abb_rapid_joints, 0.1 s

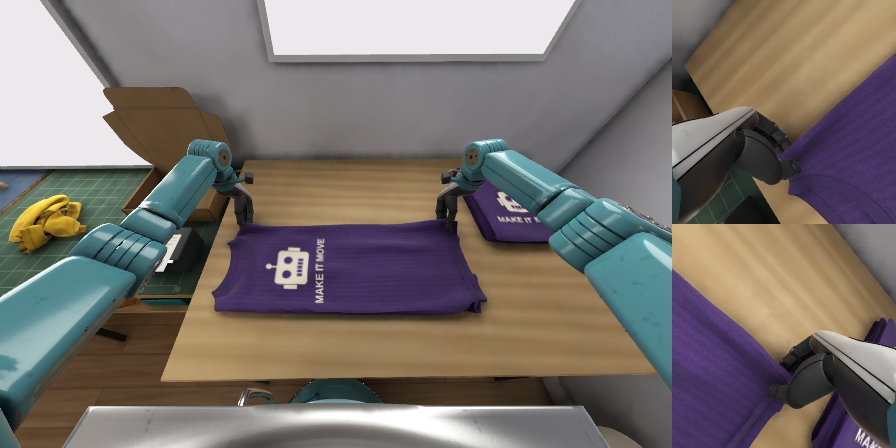R joints 73 31 -67 46 68 -80 11, 569 -328 35, -59 -1 -81, 81 1 -59, 16, tips 15 31 124, 21 62 125, 4 62 125. L joints 62 20 -36 51 39 -93 12, 566 273 34, -59 -1 -81, -81 -1 59, 17, tips 16 -30 124, 21 -62 125, 4 -62 125. Torso joints 275. Base. Head 0 52. Camera 156 0 563, 62 0 -79, 0 -100 0
T_ROB_R: MoveAbsJ [73.4,31.0,-67.3,45.6,68.2,-80.1,11.3], vmax, fine, tool0;
T_ROB_R: g_MoveTo 15.8;
T_ROB_R: Set_thumb [14.9,31.3,124.3];
T_ROB_R: Set_index [21.1,62.2,125.1];
T_ROB_R: Set_middle [4.4,61.9,125.1];
T_ROB_L: MoveAbsJ [62.1,20.0,-35.5,50.6,39.2,-92.5,12.5], vmax, fine, tool0;
T_ROB_L: g_MoveTo 16.6;
T_ROB_L: Set_thumb [16.2,-30.5,124.5];
T_ROB_L: Set_index [21.4,-62.4,125.3];
T_ROB_L: Set_middle [4.0,-61.7,125.3];
Set_torso [275.2];
Set_base [0.0,0.0,0.0];
Set_head [0.0,52.0];

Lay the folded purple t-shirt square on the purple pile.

T_ROB_R: MoveAbsJ [73.1,32.1,-67.2,47.8,68.2,-80.6,12.3], vmax, fine, tool0;
T_ROB_R: g_MoveTo 21.6;
T_ROB_R: Set_thumb [14.9,27.2,124.3];
T_ROB_R: Set_index [21.2,66.3,125.2];
T_ROB_R: Set_middle [4.4,66.7,125.2];
T_ROB_L: MoveAbsJ [61.6,20.4,-35.4,52.2,39.4,-93.3,13.0], vmax, fine, tool0;
T_ROB_L: g_MoveTo 21.2;
T_ROB_L: Set_thumb [15.2,-28.2,124.3];
T_ROB_L: Set_index [21.3,-66.2,125.3];
T_ROB_L: Set_middle [4.1,-66.4,125.3];
Set_base [0.0,-0.1,0.0];
